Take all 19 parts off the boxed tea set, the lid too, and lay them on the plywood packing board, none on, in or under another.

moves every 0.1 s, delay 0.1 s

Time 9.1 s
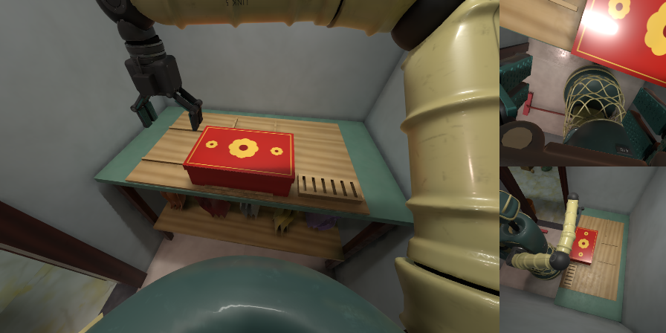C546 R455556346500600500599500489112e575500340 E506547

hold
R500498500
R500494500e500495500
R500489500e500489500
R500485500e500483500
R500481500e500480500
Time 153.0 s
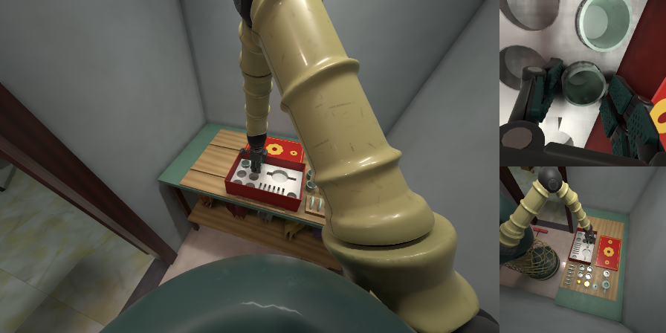C546 R514659410506598519530480593059e511494346 E486547

R499500499500500500483
hold
R500499500
hold
R500500500
hold
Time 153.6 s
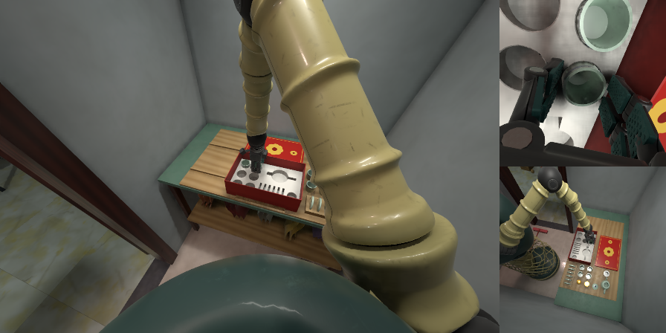C546 R514659410506598519530480593048e511494346 E486547

hold
hold
R500495500500500500491
R499487500
R499476500
R499467500e500479480
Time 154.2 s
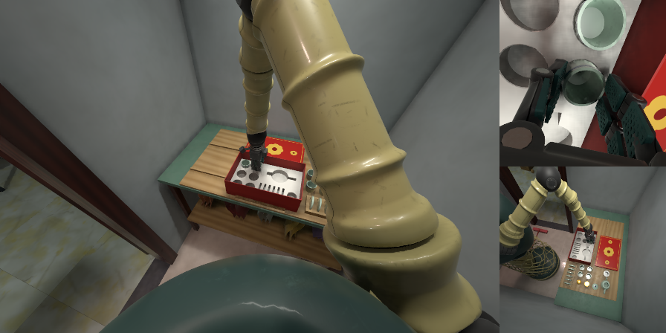C546 R514654410506598520530479593048e511490342 E486547

R500469500
R500480500
R500491500
R500497500
R500499500
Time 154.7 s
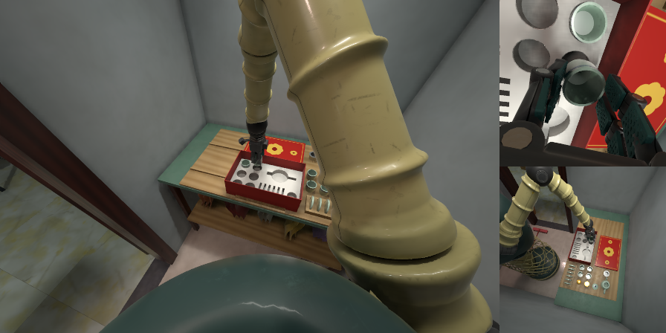C546 R514644410506598519530480593048e512484337 E486547

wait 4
R500500500
hold
hold
hold
R503487500
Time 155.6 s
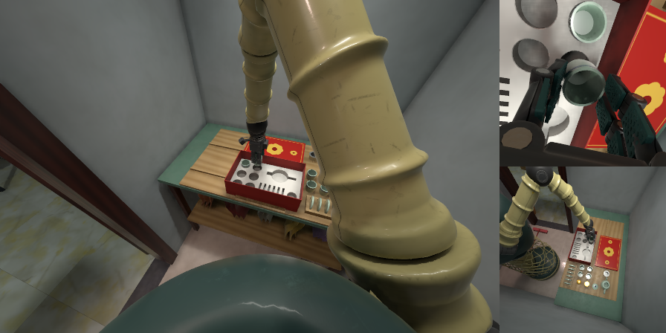C546 R514644410506598519530480593048e512484337 E486547

R509475500
R521471500
R533474501
R542480503500500500500
R547487503
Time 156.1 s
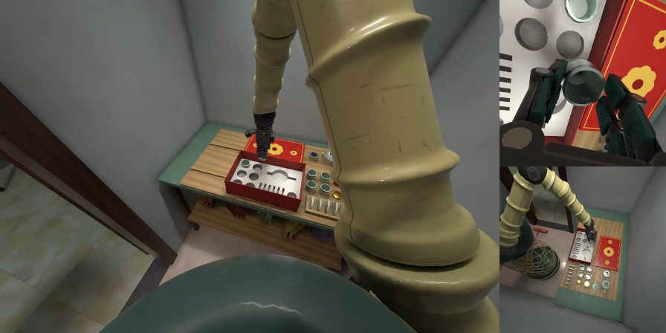C546 R525631410506598520530479593048e524474332 E486547

R550493502
R551497502
R551502501e535499507
R551504501e534501508
R551506501e536503509
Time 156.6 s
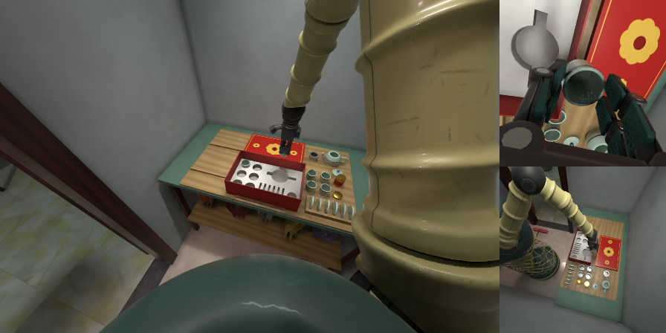C546 R553630412506598520530479593048e546472335 E486547

R551509502e537506509
R550512502
R548514501
R547515501
R547517502
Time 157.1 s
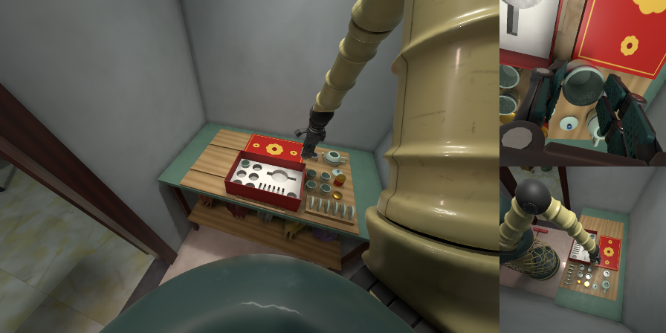C546 R581636412506598519530480593048e568478340 E486547

R546521502
R544525502
R539530502
R533534501
R521533501
